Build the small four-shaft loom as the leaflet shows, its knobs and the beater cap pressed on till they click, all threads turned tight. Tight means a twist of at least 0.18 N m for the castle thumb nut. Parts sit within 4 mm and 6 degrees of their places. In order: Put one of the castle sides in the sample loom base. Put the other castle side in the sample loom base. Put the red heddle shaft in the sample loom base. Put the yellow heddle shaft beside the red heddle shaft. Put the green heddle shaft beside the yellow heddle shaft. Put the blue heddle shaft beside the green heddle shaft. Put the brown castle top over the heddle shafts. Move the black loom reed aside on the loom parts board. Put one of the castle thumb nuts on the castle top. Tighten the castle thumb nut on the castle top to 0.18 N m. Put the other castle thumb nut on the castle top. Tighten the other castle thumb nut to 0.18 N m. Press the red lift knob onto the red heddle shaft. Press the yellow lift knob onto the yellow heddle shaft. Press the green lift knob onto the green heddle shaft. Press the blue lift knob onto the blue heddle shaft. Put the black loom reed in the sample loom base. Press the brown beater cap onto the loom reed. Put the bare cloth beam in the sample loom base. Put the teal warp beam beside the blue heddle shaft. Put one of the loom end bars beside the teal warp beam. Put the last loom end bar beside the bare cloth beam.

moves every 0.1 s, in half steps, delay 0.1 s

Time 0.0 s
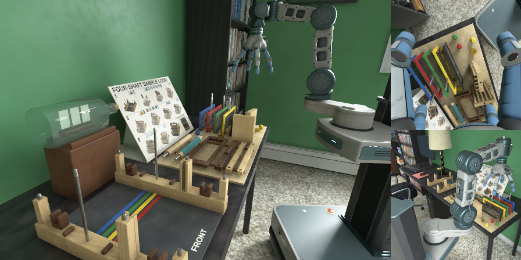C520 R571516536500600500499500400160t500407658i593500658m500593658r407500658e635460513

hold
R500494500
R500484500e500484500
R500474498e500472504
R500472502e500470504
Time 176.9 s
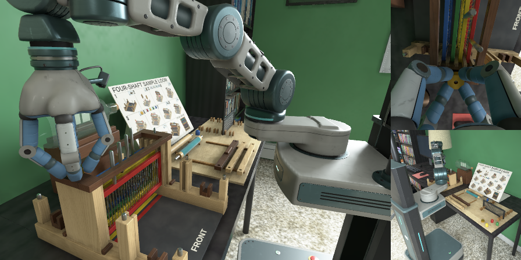C520 R450543331501600498538498408019t500481655i519500656m500519657r481500656e508488366

R500492500502608500500
R500492500502608500500
R500492500502608500500
R500492500502608500500
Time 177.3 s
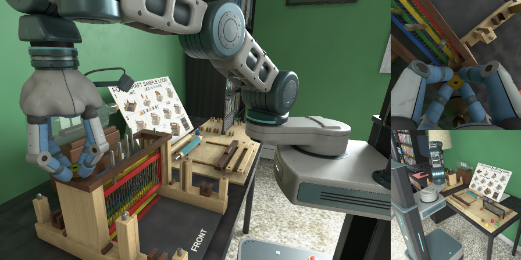C520 R450543331501600499462499408019t500481655i519500656m500519656r481500656e507487361

R500492500502608498500
R500492500500608498500
R500492500500608500500
R500492500502608500500
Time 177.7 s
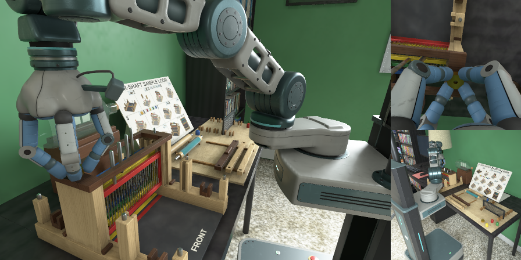C520 R450543331501600499408500461019t500481656i519500656m500519656r481500656e507487355

R500492500502608498500
R500492500500608500500
R500492500500606500500
R500492500500606500500
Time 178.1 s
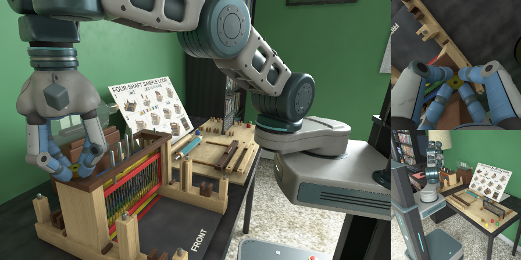C520 R450543331501600499407501538019t500481655i519500656m500519656r481500657e507487351

R500492500500608498500
R500492500500608498500
R500492500500608500500
R502492500500608500500
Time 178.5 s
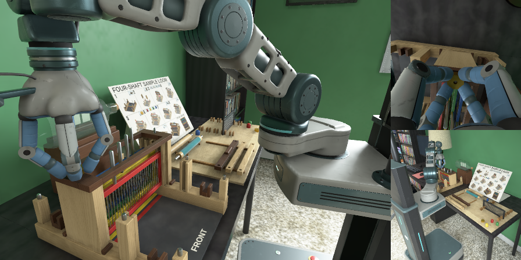C520 R450543331501600499460501592019t500481655i519500656m500519656r481500657e508487349

R500492500500608500500
R500492500500608500500
R500492500500608500500
R500492500500608500500
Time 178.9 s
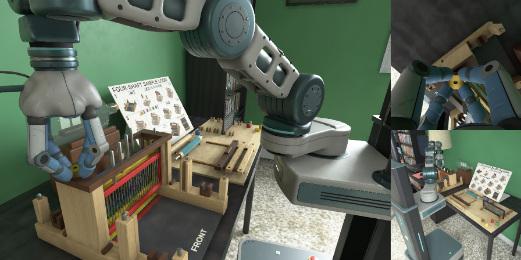C520 R450543331501600499537500593019t500481655i519500656m500519656r481500657e508487348

R500492500500608500500
R500492500500608500500
R500492500500604500500t500523486i465499474m500464473r537499473
R500492500500582500500t500508496i487500493m500486493r514500493
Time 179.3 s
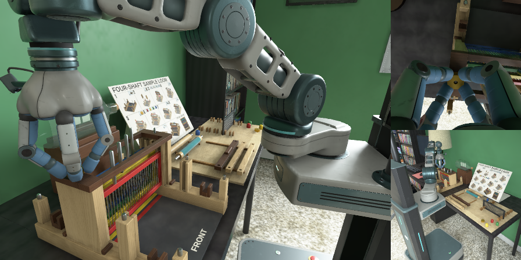C520 R450543331501600499592499540019t500481655i519500656m500519656r481500657e508487348

R500492500500554500500t500499500i501500500m500501500r499500500
R500492500500528500500t500497500i503500500m500503500r497500500
R500494500t500495500i504500500m500504500r495500500
Rt500491501i507500500m500508500r491500500
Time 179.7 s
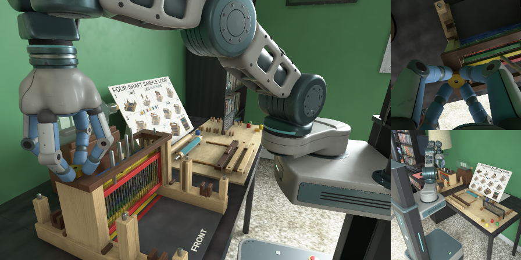C520 R450542331501600499600499507025t500478656i522500657m500523657r478500657e509486348

Rt500493501i507500500
Rt500496501i505500501r495500500
Ri503500501
Rt500499501
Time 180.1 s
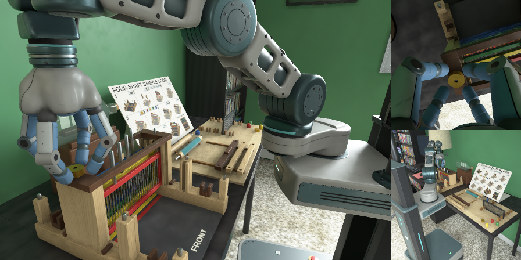C520 R450542331501600499600499507040t500471657i529500657m500530657r470500657e509486348

R502504502
hold
R500502500
hold
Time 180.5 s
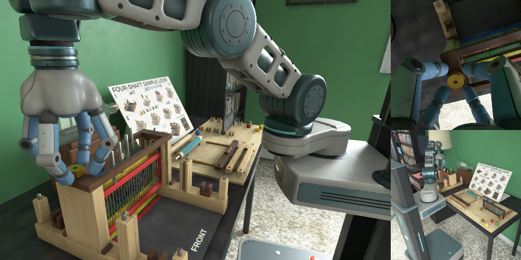C520 R450543331501600499600499507041t500470658i530500657m500530657r470500657e509487348

hold
R500500502500458500500
R500500502498414502500
R500500500498396502500
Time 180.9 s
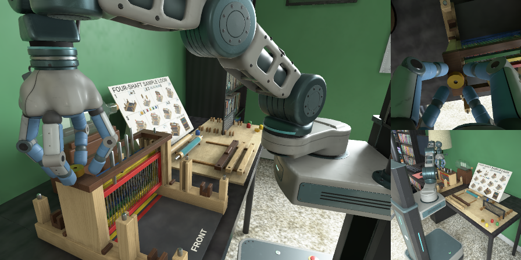C520 R450543332501600499596499527041t500470658i530500657m500530657r470500657e508486348

R500500500500394500500
R500498500500392500500
R500498500498392502500
R502500500498394502500
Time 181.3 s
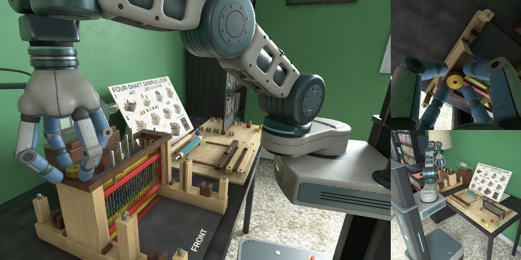C520 R450543332501600499549500587041t500470658i530500657m500530657r470500657e508486348

R500500500500394500500
R500500502500394500500
R500500502498394500500
R500500500498394502500e500502496
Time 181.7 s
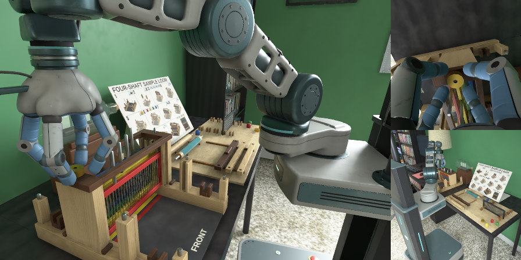C520 R450543332501600499474501596041t500470658i530500657m500530657r470500657e508487349

R500500500500394502500
R502500498500394502500
R500500500500394500500
R500500502500394500500
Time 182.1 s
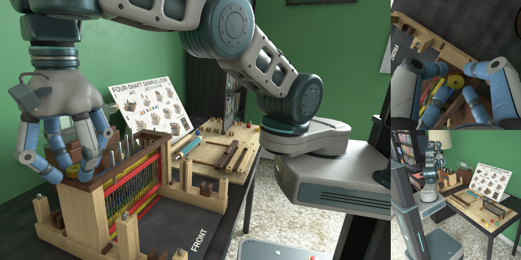C520 R450543331500600499413501550041t500470658i530500657m500530657r470500657e508487348

R502500502500392500500
R500500502498394500500
R500500502498394500500
R500500500500394502500
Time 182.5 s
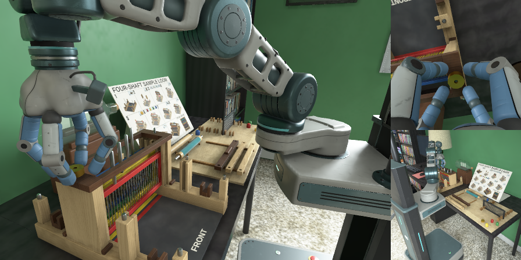C520 R450543332501600499403500474041t500470658i530500657m500530657r470500657e507487350

R502500500500394502500e499500508
R500500500500394500500
R500500500500394500500
R500500502498394500500
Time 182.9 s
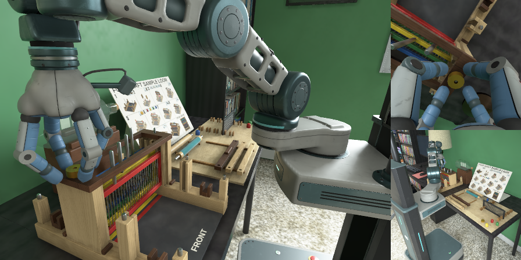C520 R450543331501600499450500414041t500470658i530500657m500530657r470500657e507487353

R500498502498394500500
R500498500498394502500
R500498498498394502500e503502522
R500500500498394502500
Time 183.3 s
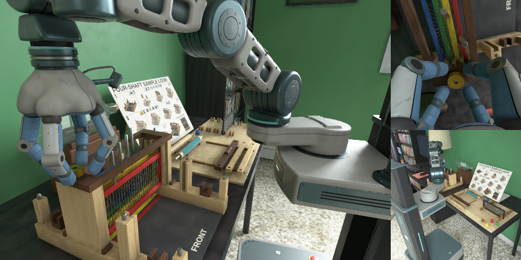C520 R450543331501600499526499403041t500470658i530500657m500530657r470500657e507487358

R500500500500394500500
R500498502498396500500e501506546
R500498500498400502500t500506500i494500500m500494500r505500500e503510556
R500498502498422502500t500512500i488500500m500488500r511500500
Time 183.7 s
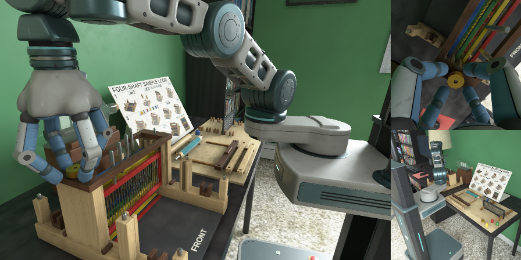C520 R450543331501600499586499449041t500470658i530500657m500530657r470500657e508487365

R500498500498448500500t500512500i488500500m500488500r511500500e496514533
R500500498498474500500t500506500i495500500m500493500r510500500
Rt500500499i500500499m500500499r505500500
R500500500t500515492i480500489m500479489r520500489
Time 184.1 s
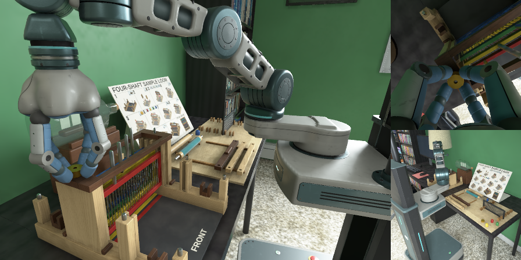C520 R450543332500600499598500481023t500479659i521500658m500521658r479500658e508488372

Rt500528483i461500474m500462474r537500474
Rt500532480i456500467m500457467r542500466
Rt500526484i463500474m500463474r536500474
R500498500500500500500t500525485i464500475
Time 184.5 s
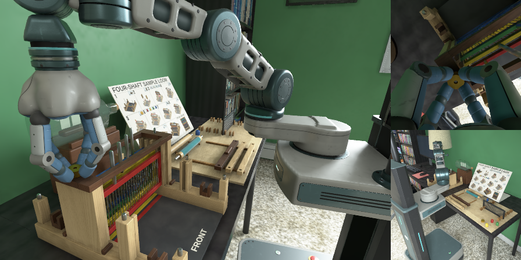C520 R450543331501600499598499481019t500481657i519500657m500519657r481500657e508489372

R500496500
hold
hold
R500496500500544500500
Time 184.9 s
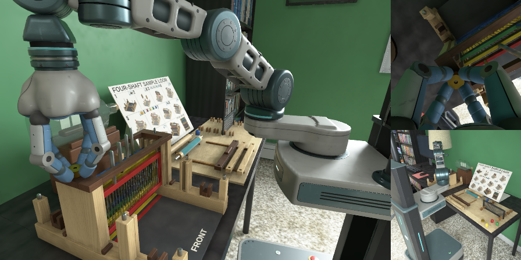C520 R450543331501600499598499481019t500481657i519500657m500519657r481500657e508489372

R500496500500586500500t500527484i462500473m500461472r537500472
R500496502500604500500t500530481i458500468m500458467r541500467
R500496502500608498500t500533478i454500462m500454461r545500461
R500496500502608498500t500534477i453500460m500453459r546500459
